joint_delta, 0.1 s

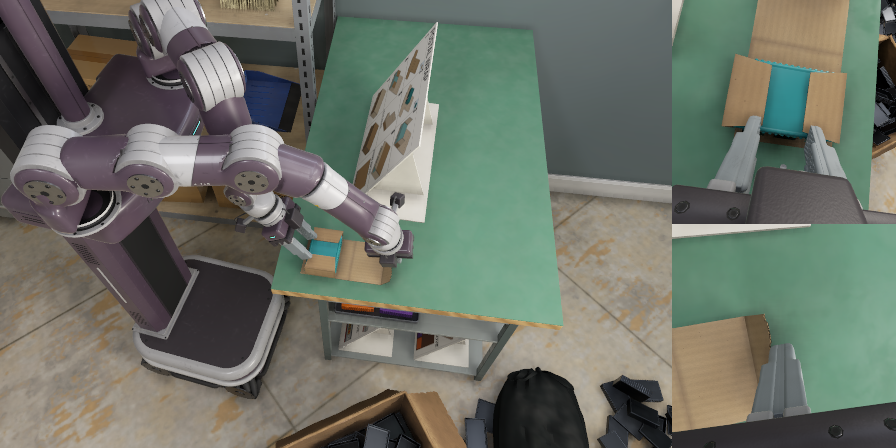R joints -15 86 -9 62 31 30 72, 604 13 38, 16 31 -94, 98 9 20, 0. L joints -43 57 24 106 42 -36 7, 399 -8 37, 53 5 -85, 8 -100 -1, 44. Torso joints 796. Base. Camera 650 -587 1035, -17 54 -83, 96 26 -2

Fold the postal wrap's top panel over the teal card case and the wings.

R503557486419471536533500 L504506500494495502500501 B500500500
